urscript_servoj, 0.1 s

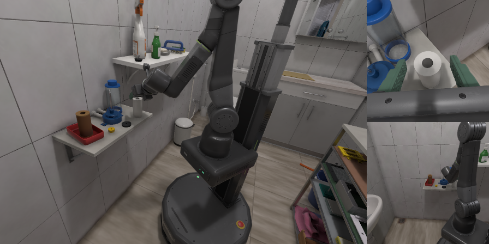R joints 34 17 131 -99 41 -40, 306 -329 119, 4 -81 -59, -100 -4 0, 68. Torso joints 305. Base. Camera 593 442 443, -52 -70 -49, -83 55 11
servoj([0.5952, 0.3005, 2.2901, -1.7277, 0.7151, -0.6917])
rq_move(96)
set_torso([0.305])
set_base([0.000, 0.000, 0.0000])

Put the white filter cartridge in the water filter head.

servoj([0.6291, 0.3500, 2.2928, -1.8187, 0.7087, -0.6095])
